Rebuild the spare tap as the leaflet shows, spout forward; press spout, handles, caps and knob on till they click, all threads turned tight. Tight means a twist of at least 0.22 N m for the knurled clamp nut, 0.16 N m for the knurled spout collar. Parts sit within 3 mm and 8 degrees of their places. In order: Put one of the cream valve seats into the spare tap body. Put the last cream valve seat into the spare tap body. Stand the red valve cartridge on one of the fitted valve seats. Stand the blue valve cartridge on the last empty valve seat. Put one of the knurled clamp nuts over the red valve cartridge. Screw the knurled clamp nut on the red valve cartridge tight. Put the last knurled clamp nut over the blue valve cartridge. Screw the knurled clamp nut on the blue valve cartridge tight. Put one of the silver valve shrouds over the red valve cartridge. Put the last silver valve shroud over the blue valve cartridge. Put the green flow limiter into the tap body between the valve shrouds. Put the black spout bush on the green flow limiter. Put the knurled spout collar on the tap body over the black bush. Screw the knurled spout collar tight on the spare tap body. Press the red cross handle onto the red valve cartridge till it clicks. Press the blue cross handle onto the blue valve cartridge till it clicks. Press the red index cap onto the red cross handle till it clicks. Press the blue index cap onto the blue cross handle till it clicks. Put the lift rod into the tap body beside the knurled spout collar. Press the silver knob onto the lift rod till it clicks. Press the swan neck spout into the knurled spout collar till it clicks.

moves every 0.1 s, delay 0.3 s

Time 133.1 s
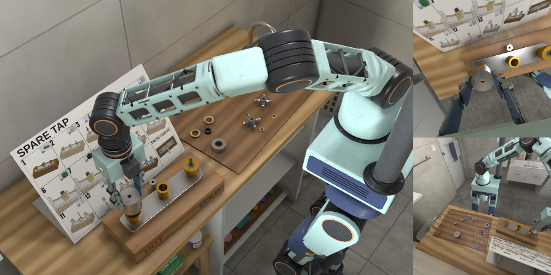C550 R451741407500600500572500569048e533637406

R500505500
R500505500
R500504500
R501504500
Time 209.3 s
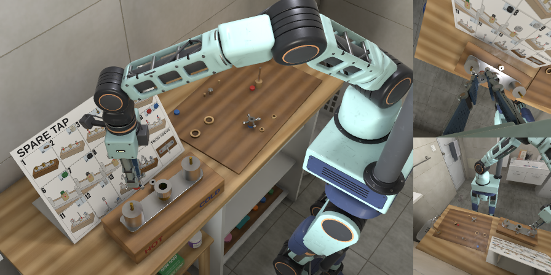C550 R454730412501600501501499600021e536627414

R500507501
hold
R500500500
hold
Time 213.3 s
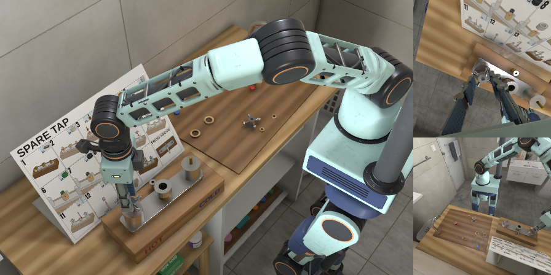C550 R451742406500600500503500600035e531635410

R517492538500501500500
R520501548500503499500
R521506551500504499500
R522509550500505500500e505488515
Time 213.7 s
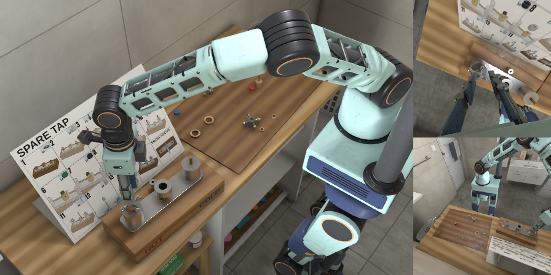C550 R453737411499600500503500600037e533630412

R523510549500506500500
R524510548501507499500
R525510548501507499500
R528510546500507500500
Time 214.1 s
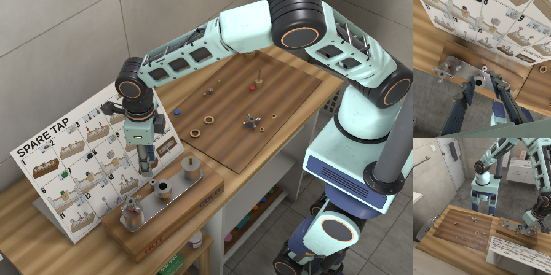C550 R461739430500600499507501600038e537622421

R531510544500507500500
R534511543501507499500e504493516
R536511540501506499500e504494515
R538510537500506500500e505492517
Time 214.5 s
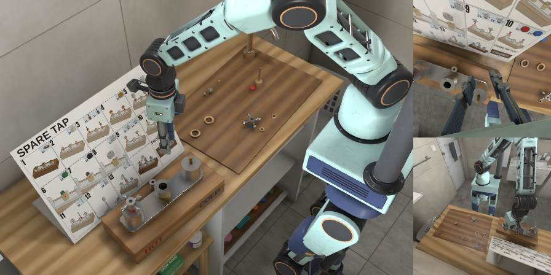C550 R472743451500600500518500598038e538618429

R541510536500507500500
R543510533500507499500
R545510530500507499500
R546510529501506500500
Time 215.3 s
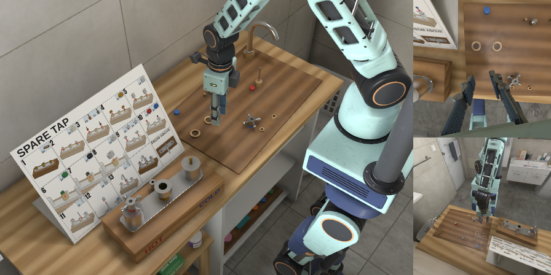C550 R509753486499600500538501592038e544611448

R529519517
R517519510
R507516505501501500500
R501510501
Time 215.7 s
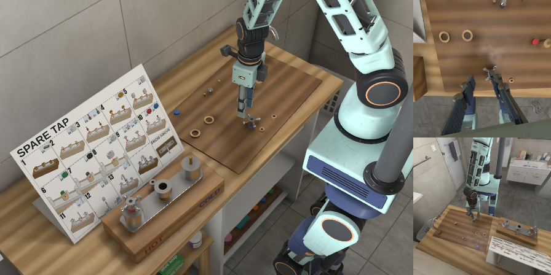C550 R529758497499600499544501590038e546610461

hold
hold
hold
R499509501
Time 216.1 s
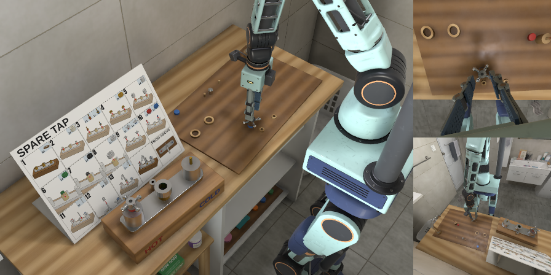C550 R533765500500600500545500590038e544614469

R499517501500501500500
R499516501
R500511500
hold
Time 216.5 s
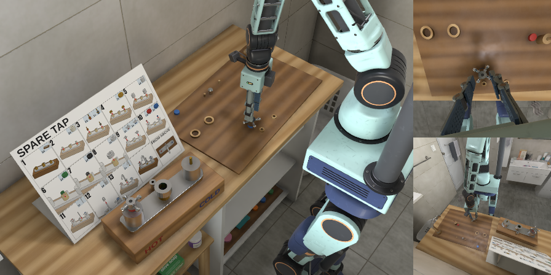C550 R533766500500600500544500590038e543615470

hold
R500500500
R500500500500500500473
hold
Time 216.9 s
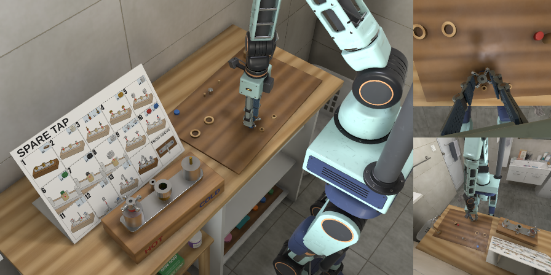C550 R533772500500600500545500589038e541618475

hold
hold
hold
hold
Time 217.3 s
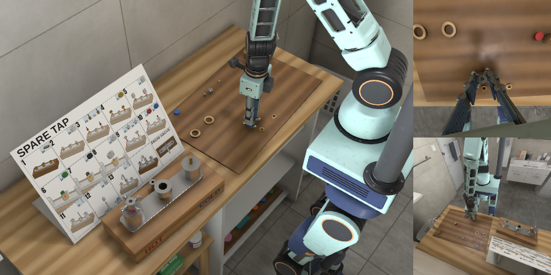C550 R533772500500600500545500589022e541618475

hold
hold
R499490498
R496478494
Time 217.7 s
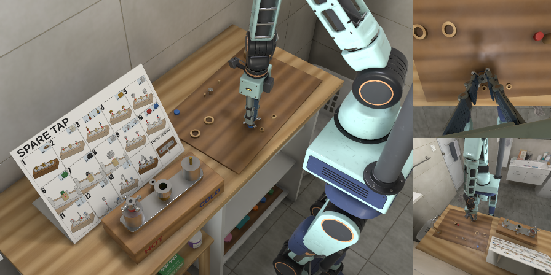C550 R533772500500600500545500589021e541618475

R488470484500499500500
R480469474500497499500
R475472468500494499500
R472475465500491499500
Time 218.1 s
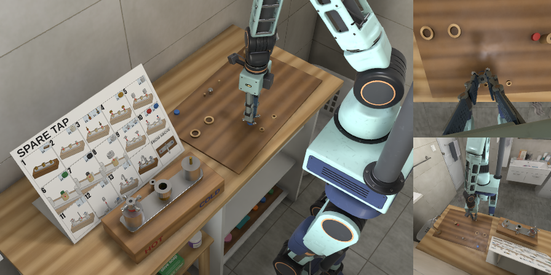C550 R532765498499600500545500589021e543615470

R472477465500490500500e511492465
R472478464500490500500e512493469
R471479463499490500500e513494475
R471479464499490500500
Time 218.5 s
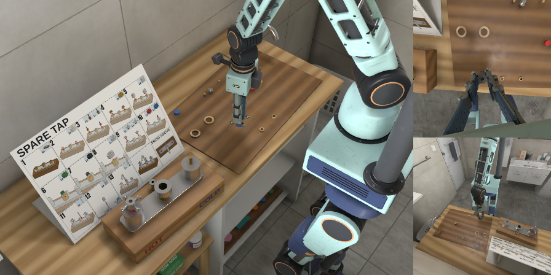C550 R520753484500600500536499593021e548608451

R471478464500489500500
R472478464500489500500
R472478464499490500500
R472479465499491501500
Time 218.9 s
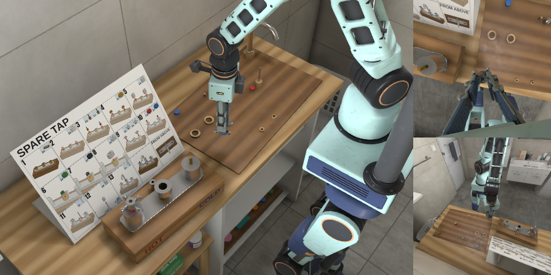C550 R509745470500600500523500597021e553606439

R473481466500492501500
R474484466500494500500e498504485
R479495473e492507485
R485505481499499500500
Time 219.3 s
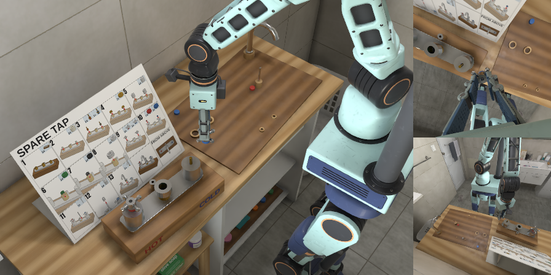C550 R495734452500600500506500600021e557605433

R493510491
R498510498
R500506500
hold
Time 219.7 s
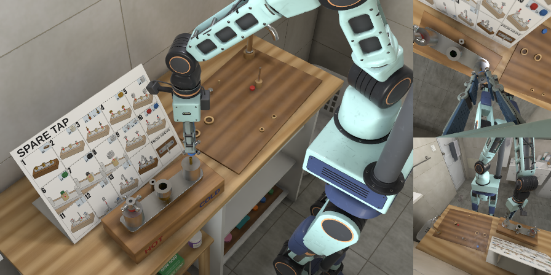C550 R487733442501600500501500600021e554608427

hold
R500501500500502500500
R499503499500504500500
R499504499
R500503500
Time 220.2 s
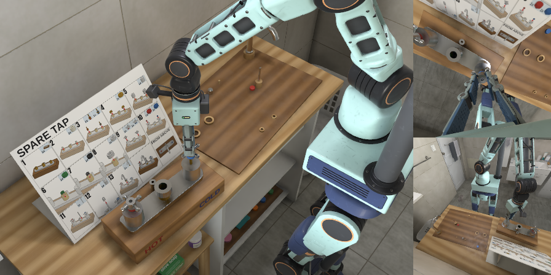C550 R487735442500600500502500600021e552609427

R500503500
R500504500
hold
hold
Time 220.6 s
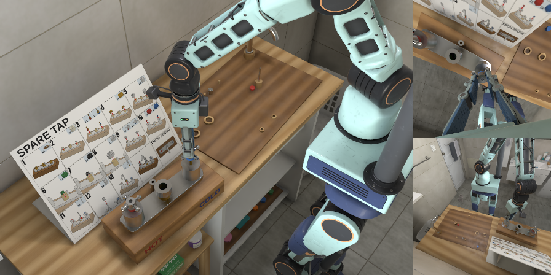C550 R487737441500600500505500600021e551609426

hold
R500504500
R500509500
R500511500
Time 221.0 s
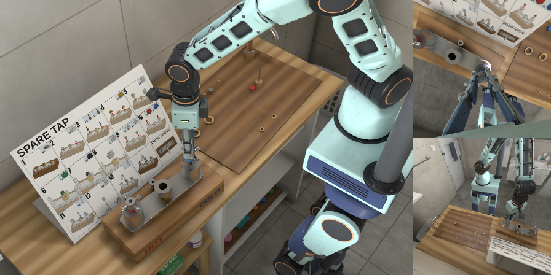C550 R487738441500600500505500600021e551610426

R500510500
R500509500
R500511500
R499515500
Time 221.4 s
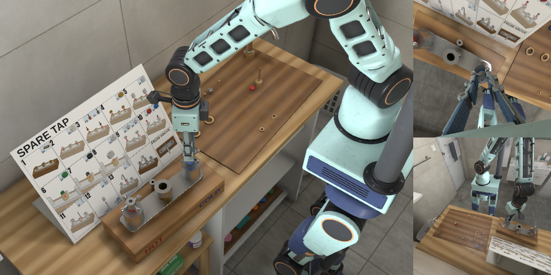C550 R487741441500600500505500600021e549611426

R499516500
R499517500
hold
hold
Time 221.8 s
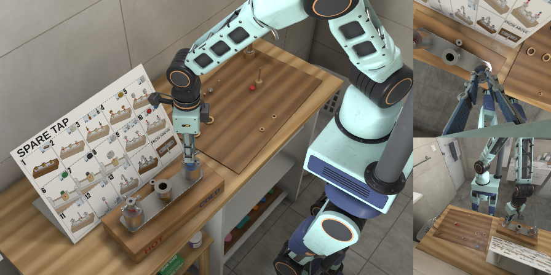C550 R487742441500600500505500600022e548612426

R499509500
R499503500
R499500500
R499498500
R499497500
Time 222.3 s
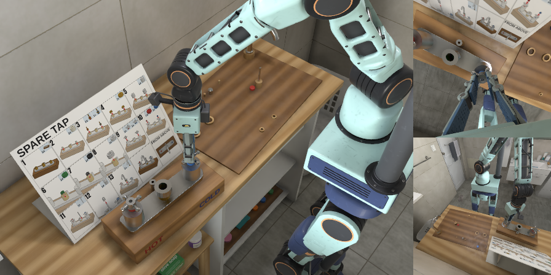C550 R487742441499600500505500600021e548611426

hold
hold
R499497500500500500513
hold
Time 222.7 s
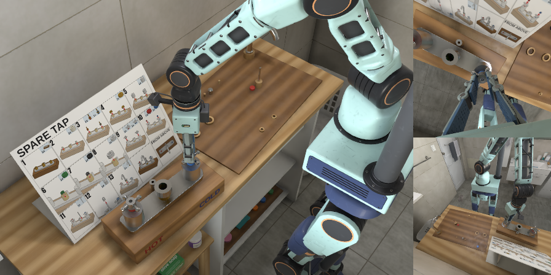C550 R487742441500600500505500600021e549611426

hold
hold
R503496503
R507487507
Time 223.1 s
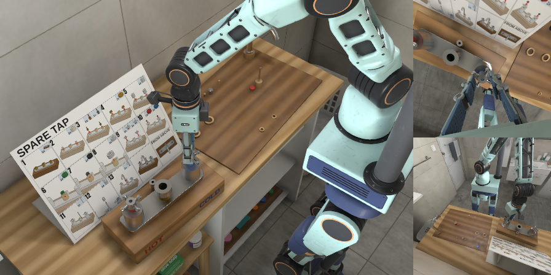C550 R487741441500600500505500600035e549611426

R516486517500499500500e516489507
R528495529500498500500
R534505538500496500500
R534510542500494500500
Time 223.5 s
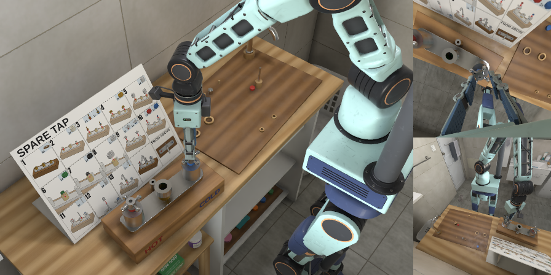C550 R488738444500600500505500600035e551609427

R532513542500492499500
R530514543501491499500
R527513545501490500500
R524513547501490500500
